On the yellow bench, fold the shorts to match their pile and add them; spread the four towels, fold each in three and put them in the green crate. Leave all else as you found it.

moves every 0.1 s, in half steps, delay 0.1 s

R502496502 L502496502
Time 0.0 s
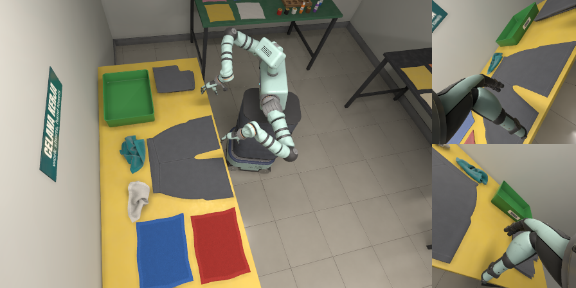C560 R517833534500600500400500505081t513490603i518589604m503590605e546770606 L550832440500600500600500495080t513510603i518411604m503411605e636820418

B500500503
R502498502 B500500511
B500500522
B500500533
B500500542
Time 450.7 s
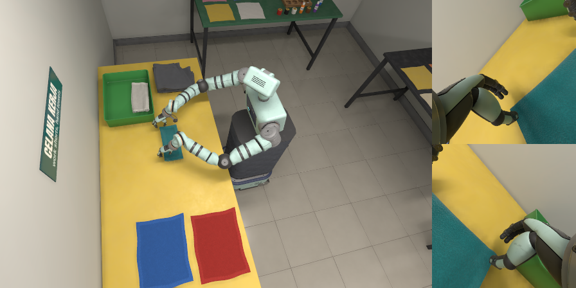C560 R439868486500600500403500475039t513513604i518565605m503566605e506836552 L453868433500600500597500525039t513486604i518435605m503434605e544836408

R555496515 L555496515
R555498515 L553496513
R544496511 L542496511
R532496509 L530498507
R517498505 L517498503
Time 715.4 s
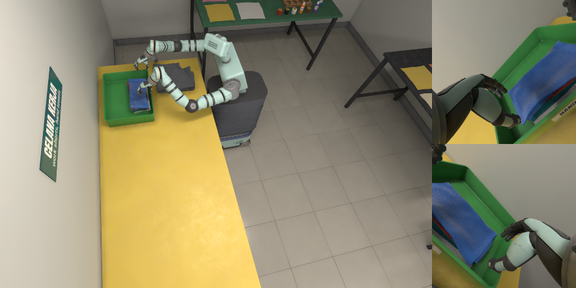C560 R397840586495600499403495475050t513508604i518570605m503571605e453837648 L411840533496600499597505525050t513492605i518429606m503429605e490838509

R509448503e521450490 L509446505e514444514
R509440503500500502500e524444488 L509442503e513442518
R506448501e524448486 L504448501e514448520
R502458502e522454486 L502458500e512452520
R500464500e522456488 L500464500e511456518
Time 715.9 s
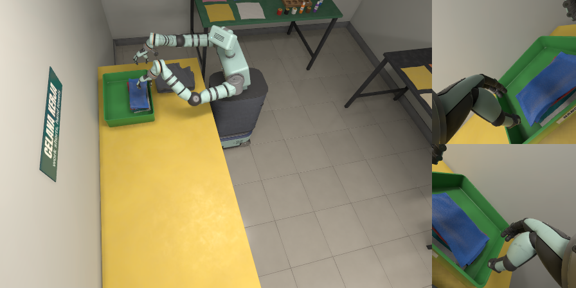C560 R398825586494600499403494475050t513508604i518570605m503571605e458823646 L412825533495600499597505525050t513492605i518429606m503429605e493823512

R500466502e520456488 L500466502e511458518
R502466502e522458486 L502466502e510460521
R502468502500500500500e524458484 L502466502e510460523
R500474500e523460482 L500474500e510464525
R500490500500500498500e519476483 L500490500e506478521
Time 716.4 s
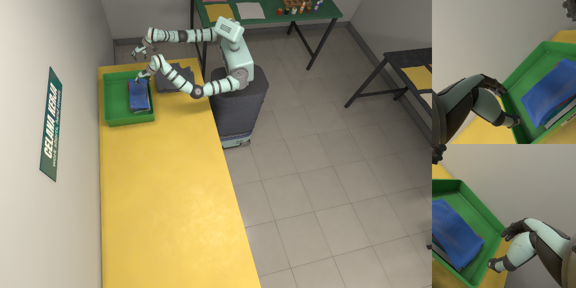C560 R398816586494600499403494475050t513508604i518570605m503571605e464811643 L411816533495600499597505525050t513492605i518429606m503429605e497811517

R500502500e510496486 L500502500e500496514
hold
L500498502500500500500
L502492502500500500500
hold
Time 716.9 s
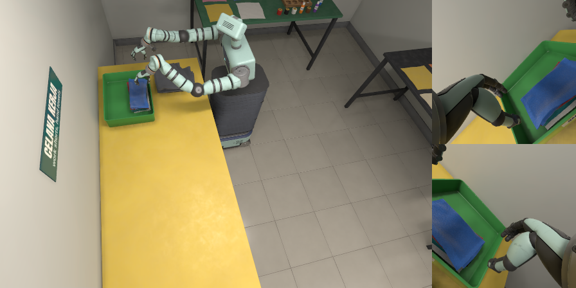C560 R397817586496600499403496475050t513508604i518570605m503571605e466808641 L410817533496600499597505525050t513492605i518429606m503429605e498809519

R513492508t500495500i500505500m500505500 L515492504t500506500i500494500m500494500
R523494516t500489500i500511500m500510500 L525492506t500512500i500488500m500488500
R533494527t500484500i500516500m500515500 L538492508500500498500t500516499i500487500m500483500
R547492537500500498500t500485499m500514500 L550492510t500513498i500488499m500486500
R554490544i500508499 L559490512i500493498
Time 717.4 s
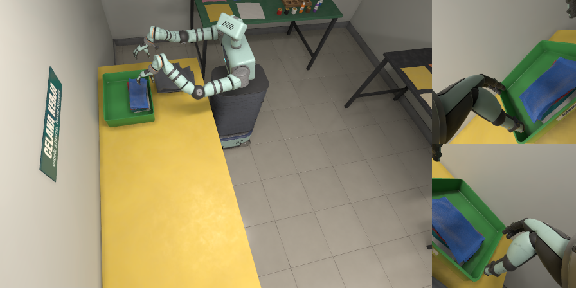C560 R402816590495600499403495475076t513495604i518584606m503583606e466813645 L416816534496600499597504525077t513505605i518416606m503416605e499811516

R556490543502500498500 L565490513502500498500
R556490543 L565490513
R556490543501502496500 L563490512501500496500t500501500
R556490543e496504549 L561490512
R556490543e494482574 L561490512
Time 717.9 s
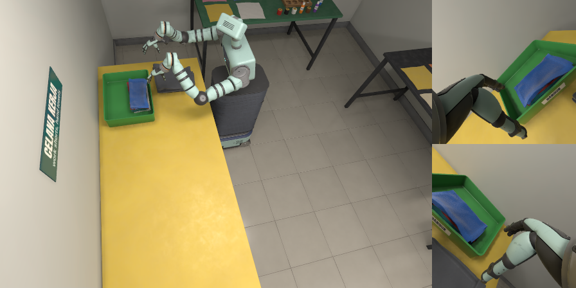C560 R417815602496600499403496475081t513489603i518589604m503589606e465822655 L433815537497600499597503525080t513511603i518414605m503410605e504815508

R556490545501500496500e498464585 L563490512499502496500
R556490545e505454588 L563488514
R556490545e510456582 L563490514501500496500
R556490543499500496500e511468567 L563492512
R549492538e513478551 L554490509
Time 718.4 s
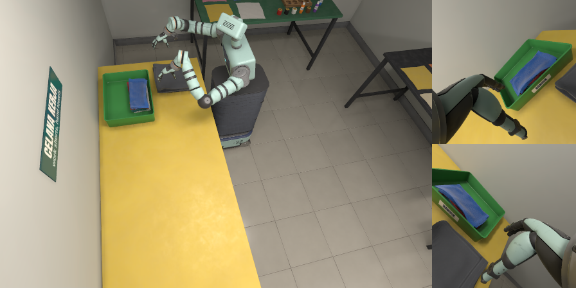C560 R431813614497600500403497476081t513489603i518589604m503589606e466813679 L450813541499600499597501525080t513511603i518414605m503410605e510812499

R538492530501500496500e510484537 L542492507
R523492518 L527494506
R511496506 L512496502
hold
hold
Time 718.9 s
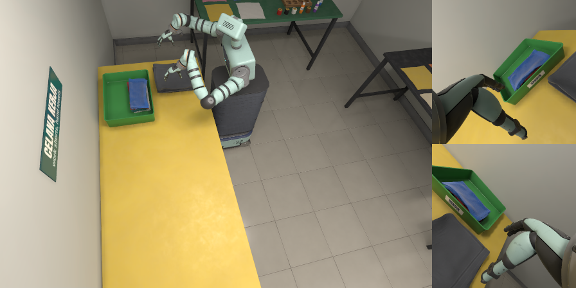C560 R438813620499600500403499476081t513489603i518589604m503589606e468809688 L457812542499600500597501525080t513511603i518414605m503410605e514807494

hold
hold
L504496501
hold
hold
hold
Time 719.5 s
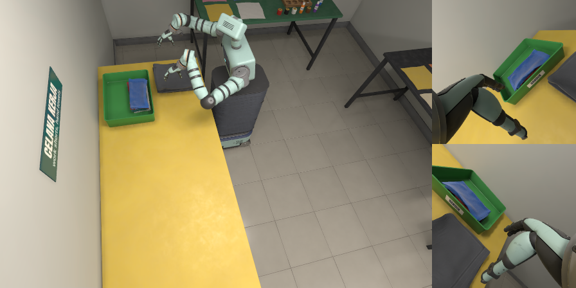C560 R438813620499600500403499476081t513489603i518589604m503589606e468809688 L457812542500600500597500525080t513511603i518414605m503410605e515807494

hold
hold
hold
hold
hold
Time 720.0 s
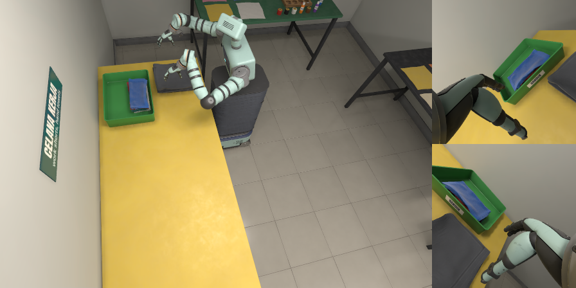C560 R438813620499600500403499476081t513489603i518589604m503589606e468809688 L457812542500600500597500525080t513511603i518414605m503410605e514807494

hold
hold
hold
hold
hold
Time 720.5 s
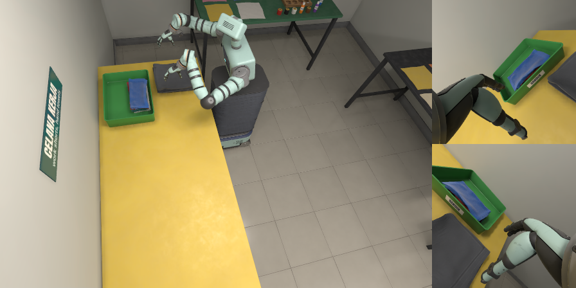C560 R438813620499600500403499476081t513489603i518589604m503589606e468809688 L457812542500600500597500525080t513511603i518414605m503410605e514807494

done
